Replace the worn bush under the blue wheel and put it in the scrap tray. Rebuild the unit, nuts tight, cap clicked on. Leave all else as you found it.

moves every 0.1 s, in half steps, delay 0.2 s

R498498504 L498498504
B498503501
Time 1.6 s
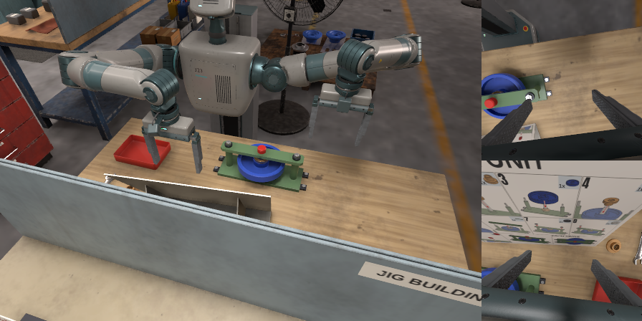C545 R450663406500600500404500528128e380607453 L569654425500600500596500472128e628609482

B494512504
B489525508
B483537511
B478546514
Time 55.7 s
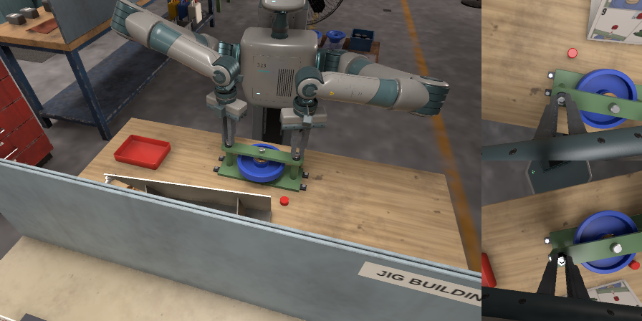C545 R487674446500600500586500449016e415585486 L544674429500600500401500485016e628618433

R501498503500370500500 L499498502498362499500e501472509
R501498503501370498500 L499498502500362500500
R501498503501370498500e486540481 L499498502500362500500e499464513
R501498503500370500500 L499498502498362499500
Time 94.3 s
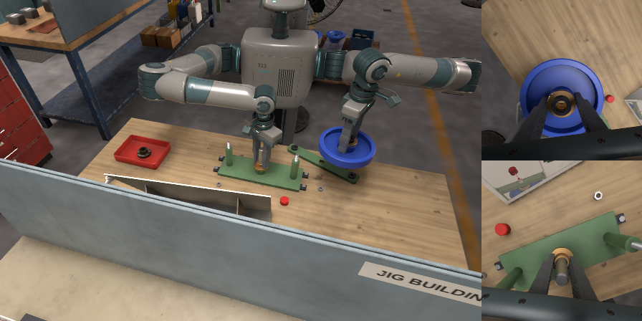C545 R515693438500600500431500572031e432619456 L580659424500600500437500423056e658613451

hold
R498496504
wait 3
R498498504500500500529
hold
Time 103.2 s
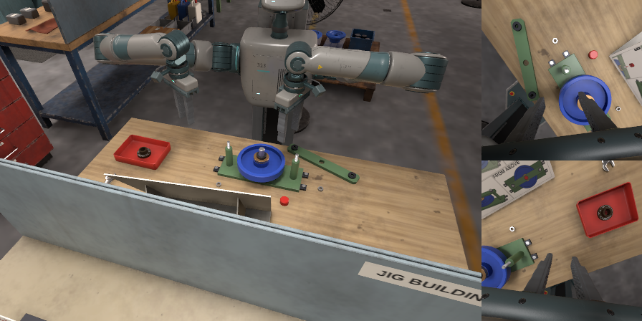C545 R450662462500600500431500572040e382616508 L543663443499600499437499423072e630604439

L628550527
L609576523
L586596518
L556602512
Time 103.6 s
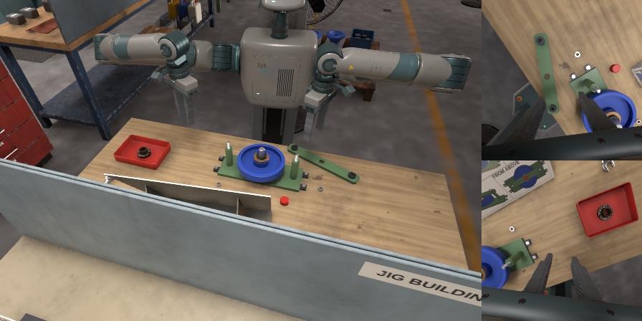C545 R450662462500600500431500572040e382616508 L562667447500600499437499423072e646608445

L532594507500502500500
L516572504
L507550505e507526499
L503526503
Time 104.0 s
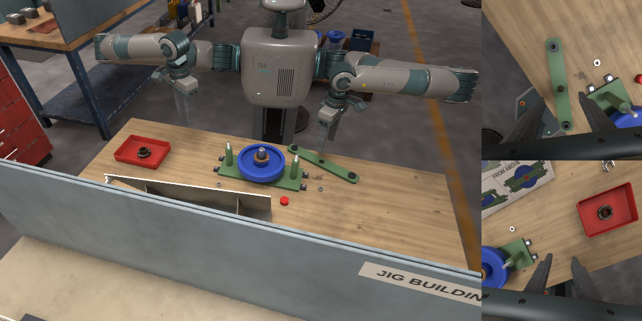C545 R450662462500600500431500572040e382616508 L573683449500600500437500423072e658620448

L501512503
hold
hold
hold
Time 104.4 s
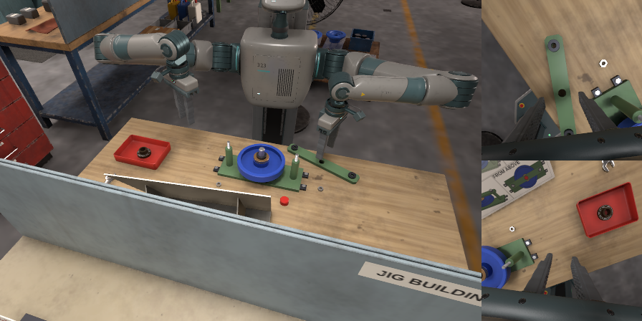C545 R450662462500600500431500572040e382616508 L574689449500600500436500423072e659623448

hold
hold
L499498502
L497498501
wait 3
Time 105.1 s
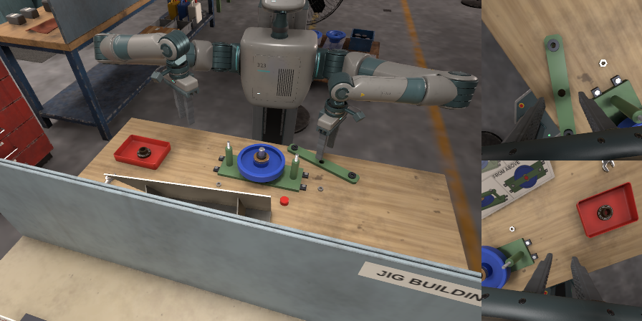C545 R450662462500600500431500572040e382616508 L574689449500600500436500423072e658623448

hold
L501516503500498500500
L500534504
L500548504
L501552503
